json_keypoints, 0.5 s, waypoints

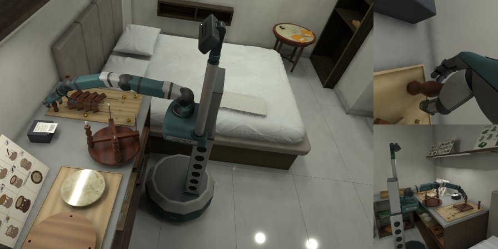R 885 37 847, 27 -39 -88, 81 58 0, 51, tips 15 14 124, 24 80 125, 6 80 125. Base. Camera -38 1192 2048, 4 -71 -71, -98 -16 11
{"arm": {"points": [853.0, 82.9, 953.0, 856.7, 16.2, 847.3, 914.1, 57.1, 847.0], "thumb": [15.2, 14.1, 124.5], "index": [24.0, 79.8, 125.4], "middle": [6.3, 79.5, 125.3]}, "base": [0.0, 0.0, 0.000]}

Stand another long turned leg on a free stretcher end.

{"arm": {"points": [852.8, 83.1, 953.2, 863.6, 21.4, 847.4, 906.9, 52.3, 847.2], "thumb": [15.3, 23.1, 124.5], "index": [23.9, 70.2, 125.5], "middle": [6.3, 69.8, 125.3]}, "base": [0.2, 0.0, 0.000]}
